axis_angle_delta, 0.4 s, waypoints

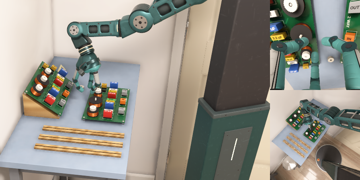R 285 420 82, 0 1 -100, 89 46 1, 32, tips 0 -24 152, 21 12 153, -21 12 152. Base. Camera -1089 795 949, 79 -33 -52, -35 -93 7

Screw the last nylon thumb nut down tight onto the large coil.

position: 3.1 -0.2 -0.1; rotation: 0.07 -0.10 0.99 45.2; thumb: 0.0 0.0 0.0; index: 0.0 0.0 0.0; middle: 0.0 0.0 0.0
